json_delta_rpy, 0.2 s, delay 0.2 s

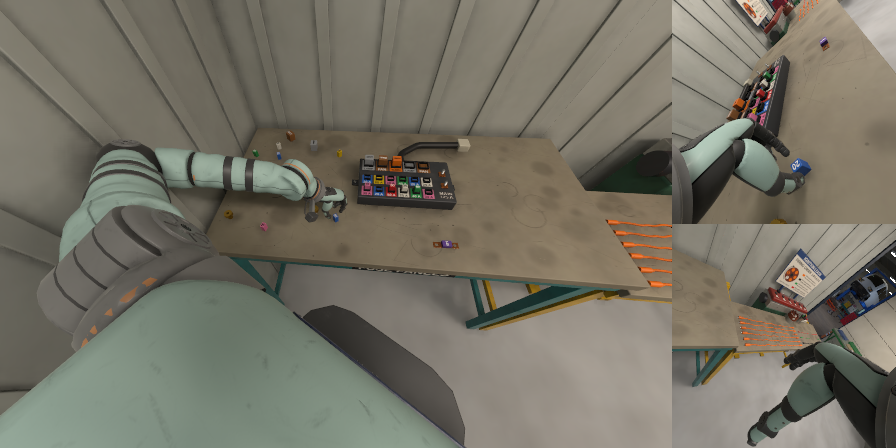R 356 -472 377, 0 0 -100, 91 -42 0, 81, tips 13 -10 103, 18 89 104, 3 90 105. L 386 281 38, 0 0 -100, -91 41 0, 16, tips 13 -19 104, 13 -59 105, 5 -37 62. Base. Camera 71 41 575, 44 33 -83, 57 -82 -2

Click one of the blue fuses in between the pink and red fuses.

{"left": {"position": {"x": 0.2, "y": 0.2, "z": -1.6}, "grip": 0.10, "thumb": {"thumb_x": -0.9, "thumb_y": -1.6, "thumb_z": 0.0}, "index": {"index_x": 0.1, "index_y": 2.6, "index_z": 0.1}}}
